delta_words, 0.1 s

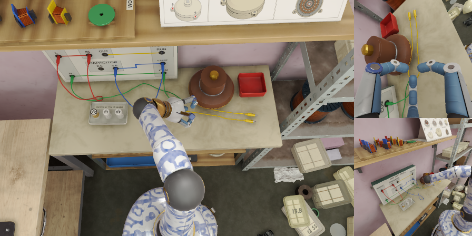R 48 1013 429, 62 73 30, -56 67 -49, 21, tips 0 -18 132, 16 10 133, -16 9 133. Base. Camera 1129, 0 93 36, 100 1 0

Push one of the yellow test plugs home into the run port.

R right 33 down 6 near 5 cw 9 tipleft 3 open 1t500500500i499500500m500500500 B500500500
